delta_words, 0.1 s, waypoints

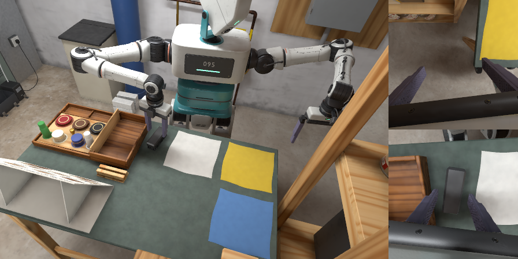R -113 825 759, 0 100 0, 91 0 -42, 68. L 532 746 667, 0 100 0, -100 0 9, 128. Base. Camera 898, 5 73 69, 100 -7 0

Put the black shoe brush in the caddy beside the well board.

R down 20 tipaway 0 L left 1 near 1 tipaway 0 B500500500
